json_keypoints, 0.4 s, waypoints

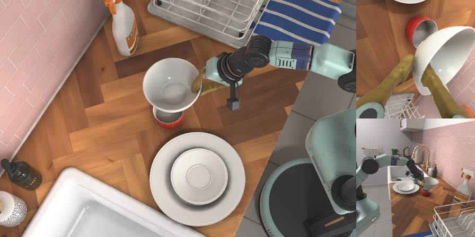R 296 410 1042, 21 52 -83, 30 77 56, 6. Camera -141 561 1992, 36 -7 -93, -30 -95 -5
{"arm": {"points": [271.2, 348.0, 1142.1, 292.0, 400.1, 1035.2, 299.8, 419.9, 1049.5]}}

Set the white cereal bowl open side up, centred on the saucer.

{"arm": {"points": [163.9, 346.9, 1139.1, 156.0, 407.6, 1035.3, 153.9, 423.8, 1047.0]}}
